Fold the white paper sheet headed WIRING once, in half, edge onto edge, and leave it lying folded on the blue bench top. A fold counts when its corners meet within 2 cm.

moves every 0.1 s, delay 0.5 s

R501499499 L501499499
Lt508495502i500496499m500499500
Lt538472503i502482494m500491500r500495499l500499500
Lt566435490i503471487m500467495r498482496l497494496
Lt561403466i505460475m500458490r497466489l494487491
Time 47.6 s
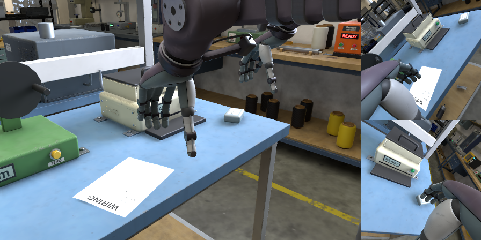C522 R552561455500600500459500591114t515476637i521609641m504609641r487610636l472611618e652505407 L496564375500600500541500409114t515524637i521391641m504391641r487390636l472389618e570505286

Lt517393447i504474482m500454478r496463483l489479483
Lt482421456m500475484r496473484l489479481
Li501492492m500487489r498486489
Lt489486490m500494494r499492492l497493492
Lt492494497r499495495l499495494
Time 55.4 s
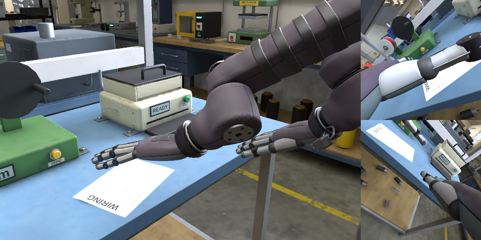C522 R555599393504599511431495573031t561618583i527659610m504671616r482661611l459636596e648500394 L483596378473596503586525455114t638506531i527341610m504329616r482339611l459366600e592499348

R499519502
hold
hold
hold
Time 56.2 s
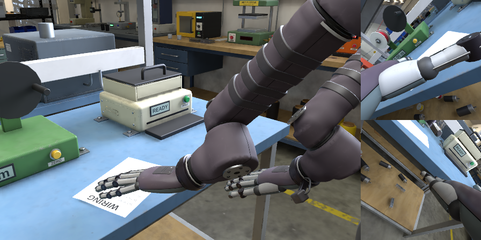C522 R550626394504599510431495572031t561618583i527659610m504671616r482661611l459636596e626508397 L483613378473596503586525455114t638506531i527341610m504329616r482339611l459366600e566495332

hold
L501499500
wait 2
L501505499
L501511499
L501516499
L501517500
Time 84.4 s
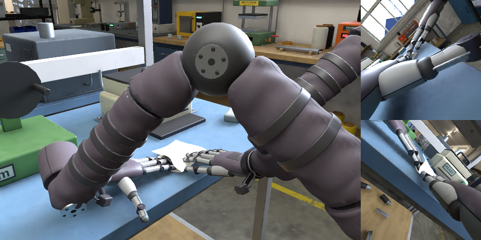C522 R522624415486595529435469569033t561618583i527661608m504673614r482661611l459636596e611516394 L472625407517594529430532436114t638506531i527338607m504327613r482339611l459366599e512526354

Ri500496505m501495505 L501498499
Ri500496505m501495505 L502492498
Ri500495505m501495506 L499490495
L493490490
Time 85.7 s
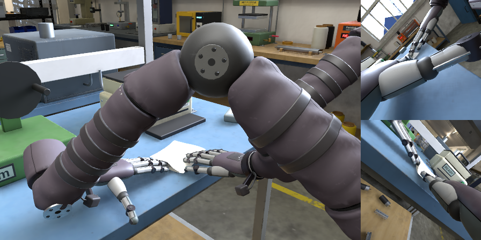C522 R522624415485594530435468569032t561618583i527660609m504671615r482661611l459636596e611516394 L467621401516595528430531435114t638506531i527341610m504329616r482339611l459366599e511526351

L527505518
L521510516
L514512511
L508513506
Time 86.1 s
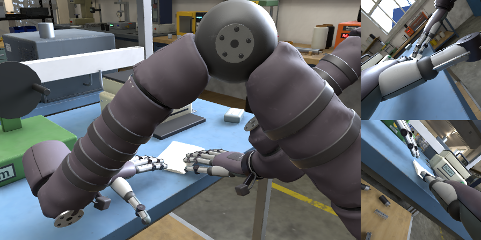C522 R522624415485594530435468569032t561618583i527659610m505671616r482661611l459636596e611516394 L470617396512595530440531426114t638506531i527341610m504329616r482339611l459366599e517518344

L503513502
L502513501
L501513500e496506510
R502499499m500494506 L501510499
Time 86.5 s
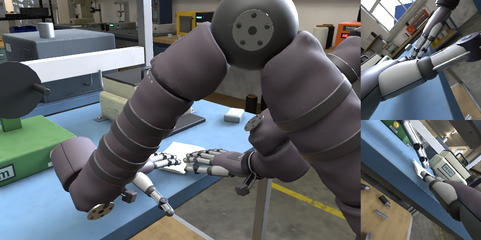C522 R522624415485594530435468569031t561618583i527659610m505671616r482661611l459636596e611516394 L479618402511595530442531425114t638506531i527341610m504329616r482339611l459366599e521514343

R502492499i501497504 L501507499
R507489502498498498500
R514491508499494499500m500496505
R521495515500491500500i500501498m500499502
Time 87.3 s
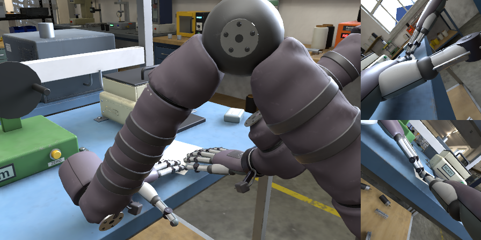C522 R522622415486595529435469569028t561618583i527656613m504667620r482661611l459636596e613515394 L481625403512594532442533425114t638506531i527338607m504326612r482338610l459366599e518517347

R502516502501499502500
R501516501501500502500
hold
Ri500498503
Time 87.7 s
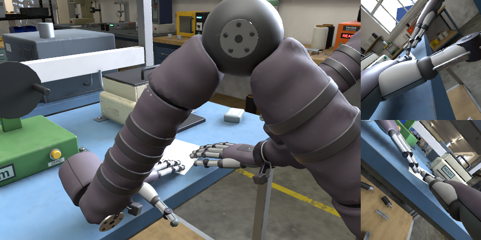C522 R529621421482594528428468561030t561618583i528659610m505668619r482661611l459636596e620511397 L481625403512594532442533425114t638506531i527338606m504326612r482338610l459365599e518517347

Ri501497504m500497504
Ri501496505m500496505
Ri501495506m500496506
Ri501495506m500495506
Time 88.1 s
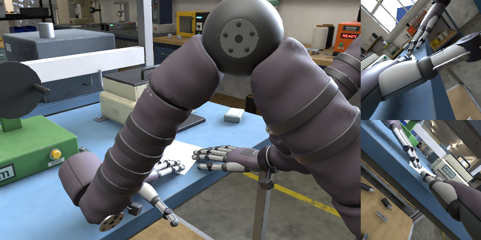C522 R530625422479593530427465558033t561618583i527661608m504672614r482661611l459636596e619513398 L481625403512594532442533425114t638506531i526338606m503326612r482338610l459365599e518517347

Ri501494506
Ri501494507
Ri501494507m499495506
R503504499i501494507m499494506
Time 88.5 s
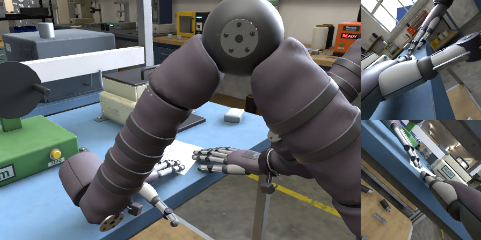C522 R530626422477592531427463558034t561618583i527662607m504673613r482661611l459636596e618513398 L481625403512594532442533425114t638506531i526338606m503326612r482338610l459365598e518517347

Ri501493507
Ri501493507m500494506
Ri501493507m500494507
hold
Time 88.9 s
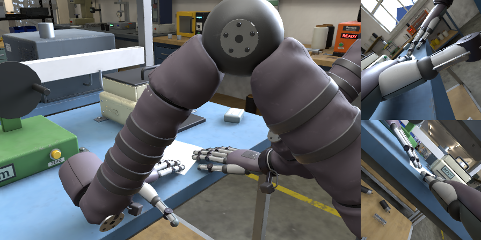C522 R529626423477592531428462558033t561618583i527661608m504672614r482661611l459636596e618513398 L481625403512594532442533425114t638506531i526338606m503326612r482338610l459365598e518517347

Ri501493508
hold
Ri501493508
hold
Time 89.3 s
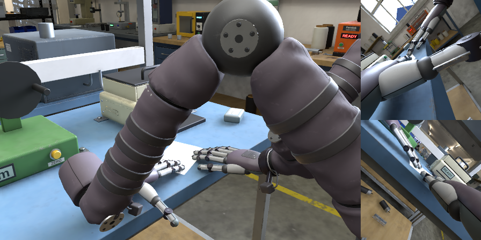C522 R529626423476592531428462558032t561618583i527660608m504671615r482661611l459636596e618513398 L481625403512594532442533425114t638506531i526338606m503326612r482338610l459365598e518517347

Rm499494507
Ri501492508
hold
hold
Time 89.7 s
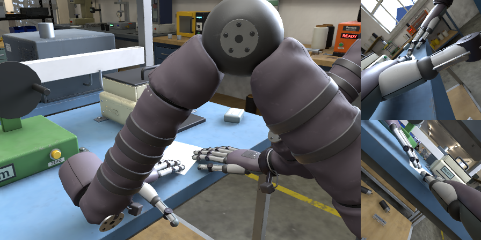C522 R529626423476592531428462558032t561618583i527660609m504671615r482661611l459636596e618513398 L481625403512594532442533425114t638506531i526338606m503326612r482338610l459365598e518517347

Ri501492508m499494506
hold
hold
hold
Ri501493508
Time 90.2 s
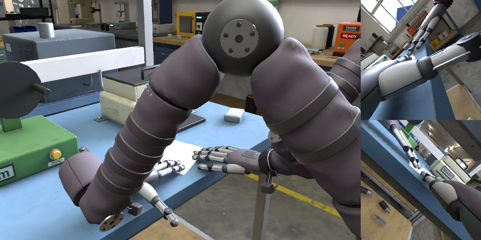C522 R529626423476592531428461558032t561618583i527660609m504671616r482661611l459636596e618513398 L481625403512594532442533425114t638506531i526338606m503326612r482338610l459365598e518517347

Rm500494506
hold
hold
Ri501492508
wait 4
Rm500495506
hold
hold
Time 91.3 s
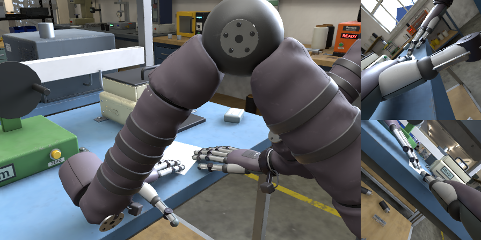C522 R529626423476592531428461558031t561618583i527659610m504670616r482661611l459636596e618513398 L481625403512594532442533425114t638506531i526338606m503326612r482338610l459365598e518517347

hold
hold
hold
Ri501492509m500495505
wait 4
Ri501492508
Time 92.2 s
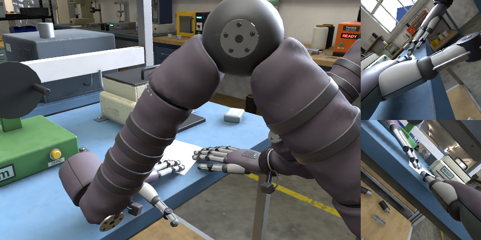C522 R529626423476592532428461558031t561618583i527659610m504670617r482661611l459636596e618513398 L481625403512594532442533425114t638506531i526338606m503326612r482338610l459365598e518517347

hold
Rm500496505
hold
hold
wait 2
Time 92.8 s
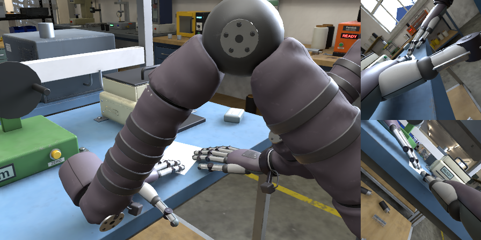C522 R529626422476592531428461557031t561618583i527659610m504670617r482661611l459636596e618513398 L481625403512594532442533425114t638506531i526338606m503326612r482338610l459365598e518517347

Rm500496504
hold
hold
hold
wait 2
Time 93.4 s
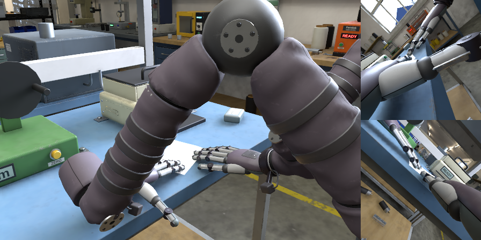C522 R529626422476592532428461558032t561618583i527659610m504671617r482661611l459636596e618513398 L481625403512594532442533425114t638506531i526338606m503326612r482338610l459365598e518517347

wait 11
Rm500496504
hold
hold
hold
hold
hold
Ri501491508
hold
hold
hold
Ri501492509
hold
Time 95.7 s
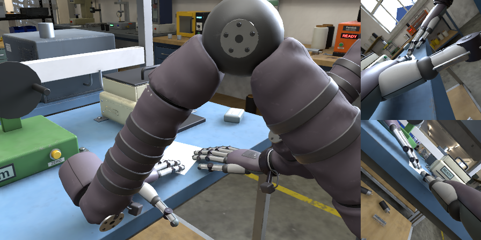C522 R529626423476592531428461558032t561618583i527660610m504670616r482661611l459636596e618513398 L481625403512594532442533425114t638506531i526338606m503326612r482338610l459365598e518517347

hold
hold
hold
Ri500491509
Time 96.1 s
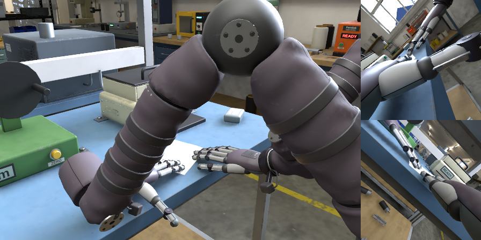C522 R529626423476592531428461558031t561618583i527659609m504670616r482661611l459636596e618513398 L481625403512594532442533425114t638506531i526338606m503326612r482338610l459365598e518517347

hold
hold
Rm501497504
Ri501491510
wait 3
Ri500491509
hold
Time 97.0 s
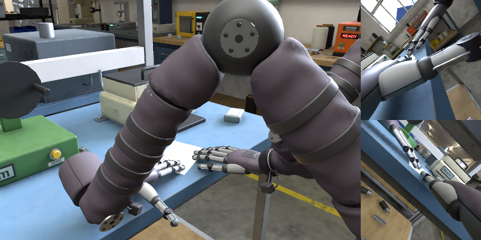C522 R529626423476592531428461558031t562618583i527659610m504671616r482661611l459636596e618513398 L481625403512594532442533425114t638506531i526338606m503326612r482338610l459365598e518517347

hold
hold
hold
hold
hold
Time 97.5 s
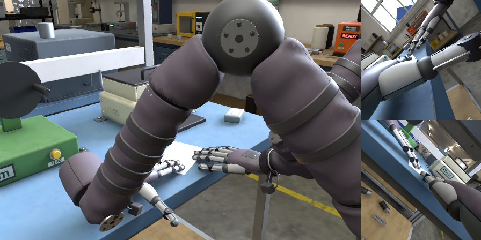C522 R529626422476592531428461558032t562618583i527659610m504671616r482661611l459636596e618513398 L481625403512594532442533425114t638506531i526338606m503326612r482338610l459365598e518517347

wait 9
Rm500496503
hold
hold
Ri500491509
Rm501497503
Rm501498503
hold
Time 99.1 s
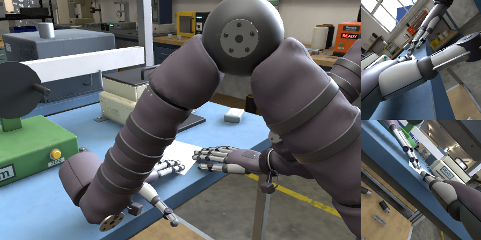C522 R529626422476592531428461558031t562618583i527659610m504671616r482661611l459636596e618513398 L481625403512594532442533425114t638506531i526338606m503326612r482338610l459365598e518517347

hold
hold
hold
hold
Ri500491510
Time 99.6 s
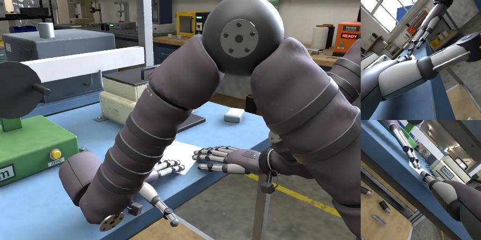C522 R529626422476592531428461558031t562618583i527659610m504670616r482661611l459636596e618513398 L481625403512594532442533425114t638506531i526338606m503326612r482338610l459365598e518517347

hold
hold
hold
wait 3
Ri500490509
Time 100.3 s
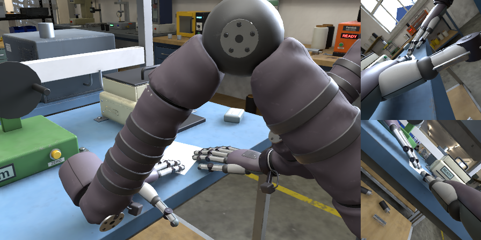C522 R529626422476592531428461558032t562618583i527660610m504671616r482661611l459636596e618513398 L481625403512594532442533425114t638506531i526338606m503326612r482338610l459365598e518517347

hold
hold
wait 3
R503502499 L501499500
R503498499i500491510 L501495500
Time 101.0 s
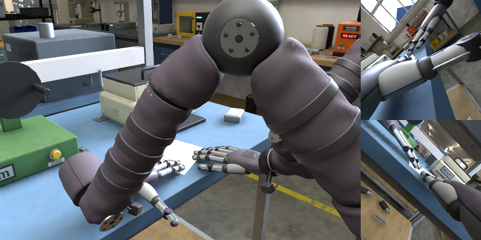C522 R529626423476592531428461558031t562618583i527659609m504671616r482661611l459636596e618513398 L481625403512594532442533425114t638506531i526338606m503326612r482338610l459365598e518517347

R503495499 L501492500
R503492499m500499503 L501489499498500502500
R502490500m500500501 L501488499
R501489500m500502498 L501486499
R501488501i500497503 L500486498
R501488501i500501499 L499487497
R501490501i500506494 L499491497
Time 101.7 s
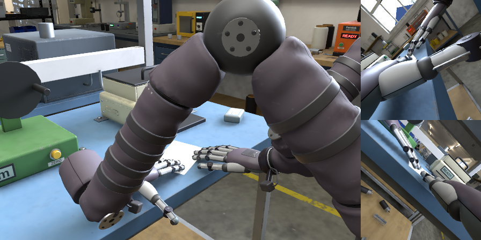C522 R529625422477592531428462558030t562618583i527658612m505669618r482661611l459636596e619513398 L481624403512594531442532425114t638506531i527339609m504328614r482339611l459365598e519516346

Ri500507492
Ri500506494
hold
Ri500501499
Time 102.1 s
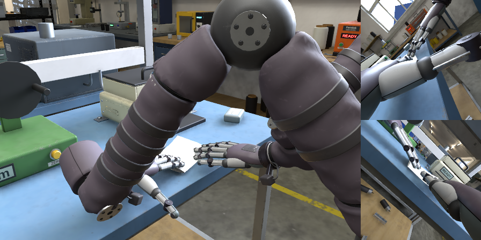C522 R530622423478593530427464558027t562618583i527651619m505670617r482661611l459636596e621511398 L481620403511595530442530425114t638506531i527341610m504329616r482339611l459365598e521514344

L501499500
hold
hold
hold
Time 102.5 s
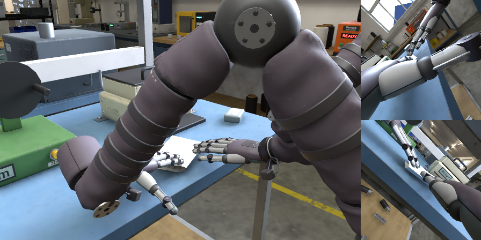C522 R530619423479593530427465558031t562618583i527658611m505670617r482661611l459636596e623510397 L480618402511595530442530425114t638506531i527341610m504329616r482339611l459365598e521514343

R505499498499500498500 L504500498499500501500
R508499496497500495500 L506501497498500502500
R509499496495500494500 L508502496497500503500
R508500496494500493500 L507502497497500503500
R506501497494500494500 L505503497497500503500
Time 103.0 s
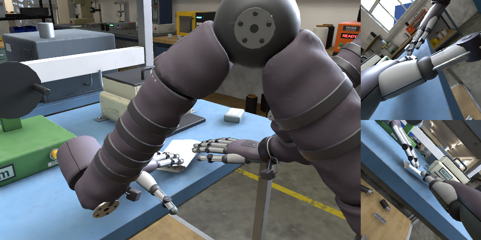C522 R530619423479593530427465558031t562618583i527659610m505670617r482661611l459636596e623510397 L480618403511595530442530425114t638506531i527341610m504329616r482339611l459365598e521514343

R504503497495500495500 L503503498497500503500
R503506498497500496500 L503505498497500502500
R502508499498500497500 L503506498497500502500
R502511499 L502508499
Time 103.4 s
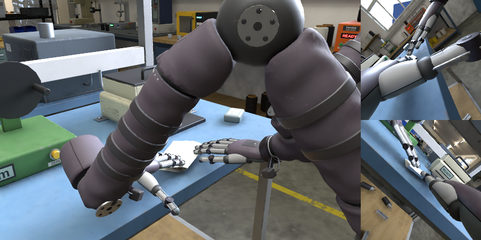C522 R532619422483595527425469559031t562618583i527659610m505670617r482661611l459636596e624509398 L481619402509595528441528424114t638506531i527341610m504329616r482339611l459365598e522513342

R502513499m500498502 L501509499498500501500
R502517499 L501512500498500501500
R502519499498500498500i501496504m500495506 L501514500
Ri502495506m501493508 L501516500
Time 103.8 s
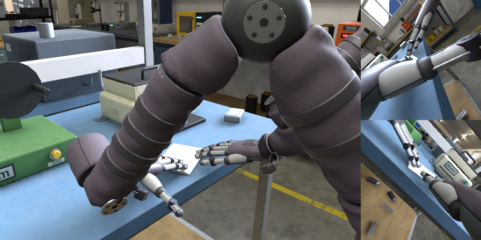C522 R533621421489597522424478561031t562618583i527659610m505671617r482661611l459636596e625509399 L482620401506597525441524423114t638506531i527341610m504329616r482339611l459365598e524512342

R503514499i502493508m502491511 L501518500
Ri503492510m502489512 L502516500
Ri503490511m502488514r500498503 L502513500494501504500
Ri504490512m503487515r500497503
